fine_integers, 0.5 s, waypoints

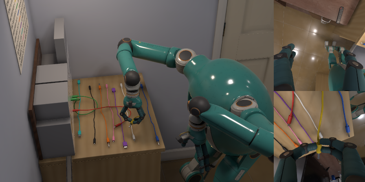R 411 -152 88, 7 15 -99, -77 64 4, 5, tips 0 -13 129, 12 8 130, -12 10 131. L 366 311 262, 0 0 -100, 0 -100 0, 126, tips 0 75 145, 12 -74 147, -12 -74 147. Base. Camera 980 1171 1305, -33 -74 -58, -91 42 -1
41105,-15193,8823,-12702,27271,1644,491,0,-1313,12914,1152,821,13037,-1151,954,13100,36559,31120,26165,31395,41,34,12610,0,7514,14544,1151,-7404,14655,-1151,-7404,14655,0,0,0

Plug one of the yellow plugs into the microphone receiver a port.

49304,-23451,10875,-4856,29443,-733,0,0,417,11807,1151,-629,12114,-1152,-765,12051,36578,31114,26138,31401,37,25,12610,0,7514,14545,1152,-7404,14655,-1152,-7404,14655,0,-4,1
